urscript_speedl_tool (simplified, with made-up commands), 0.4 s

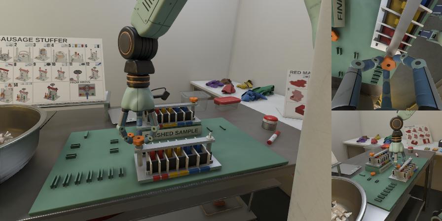R -75 242 428, -3 100 -4, 10 -3 -99, 30, tips 0 -18 146, 22 12 146, -22 11 146. Base. Camera 1225, 1 35 94, 100 -2 0

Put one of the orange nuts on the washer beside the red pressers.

speedl(in_tool([0.001, 0.000, 0.007, 0.00, 0.00, 0.00]), a=5)
rq_move(228)
set_thumb([0.000, 0.000, 0.000])
set_index([0.000, 0.000, 0.000])
set_middle([0.000, 0.000, 0.000])
set_base([0.000, 0.000, 0.000])
